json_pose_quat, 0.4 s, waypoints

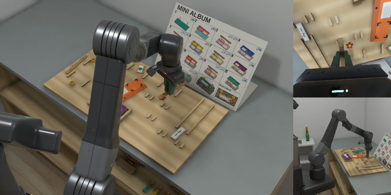R 594 -71 92, 1 0 -100, 53 85 0, 14. Camera -380 -340 1145, 63 24 -74, 35 -94 0
{"arm": {"position": [0.594, -0.071, 0.092], "rotation": [0.003, 0.276, 0.961, 0.001], "gripper": 0.014}}

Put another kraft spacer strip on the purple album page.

{"arm": {"position": [0.553, 0.035, 0.095], "rotation": [0.000, 0.565, 0.825, 0.003], "gripper": 0.009}}
